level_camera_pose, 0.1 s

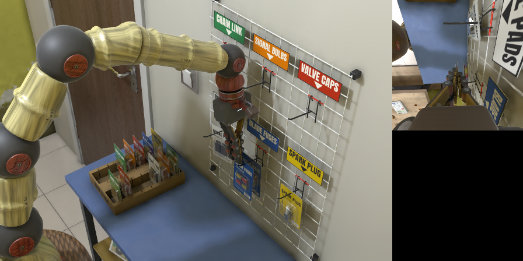R 101 930 1025, 10 99 -13, 80 0 60, 0. Base. Camera 1249, -1 64 77, 100 1 0
R525732506510599487580500560000 B500500500

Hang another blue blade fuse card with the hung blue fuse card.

R526733507513598488580497560000
